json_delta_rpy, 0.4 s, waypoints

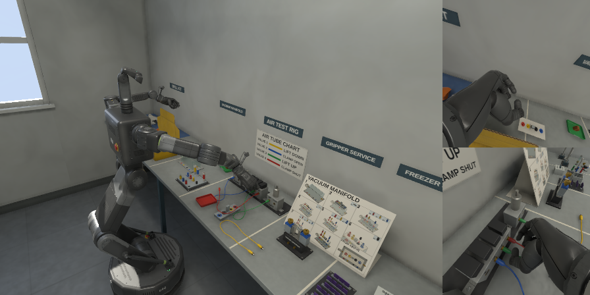R 547 -444 92, 45 19 -87, 15 -98 -13, 8, tips 16 31 107, 18 64 108, 6 44 71, -10 41 62, -22 39 56. L 514 445 369, 39 -66 -64, -86 -50 0, 7, tips 18 -31 107, 18 -63 108, 6 -43 74, -10 -41 66, -21 -39 60. Base. Camera -372 -1340 924, 55 73 -41, 81 -59 3

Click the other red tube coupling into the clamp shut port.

{"right": {"position": {"x": -41.4, "y": 53.5, "z": 11.1}, "rotation": {"roll": -3.0, "pitch": -0.5, "yaw": 17.8}, "grip": 0.08, "thumb": {"thumb_x": 1.0, "thumb_y": 0.0, "thumb_z": 0.0}, "index": {"index_x": -0.1, "index_y": -0.9, "index_z": 0.1}, "middle": {"middle_x": -0.2, "middle_y": -0.1, "middle_z": 2.7}, "ring": {"ring_x": -0.1, "ring_y": -0.2, "ring_z": 3.5}, "little": {"little_x": 0.6, "little_y": 0.2, "little_z": 3.5}}, "left": {"position": {"x": -0.2, "y": -0.1, "z": 1.2}, "rotation": {"roll": 0.0, "pitch": -0.1, "yaw": 0.0}, "thumb": {"thumb_x": 0.1, "thumb_y": 0.0, "thumb_z": 0.0}, "index": {"index_x": -0.3, "index_y": 0.0, "index_z": 0.0}, "middle": {"middle_x": 0.0, "middle_y": -0.1, "middle_z": 0.2}, "ring": {"ring_x": 0.0, "ring_y": 0.0, "ring_z": 0.2}, "little": {"little_x": 0.2, "little_y": 0.0, "little_z": 0.0}}, "base": {"forward": 0.1, "left": 0.0, "turn_left": 0.0}}
